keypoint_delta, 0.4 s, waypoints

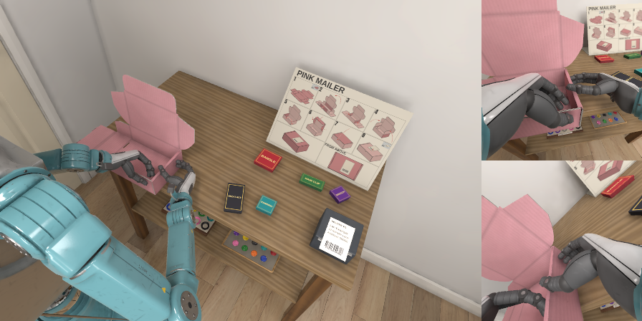R -173 782 611, -71 11 69, 69 22 68, 54, tips 29 12 124, 21 81 125, 4 82 125. L -239 779 567, 57 80 -20, -31 -1 -95, 20, tips 14 -26 125, 21 -62 125, 4 -61 126. Base. Camera 841, 6 76 64, 100 -8 0

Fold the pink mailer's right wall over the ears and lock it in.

R497506497486501489514522510t462483494i500512500m500509500 L495499499507501517497500485t509476490i500490500m500489500 B500500500
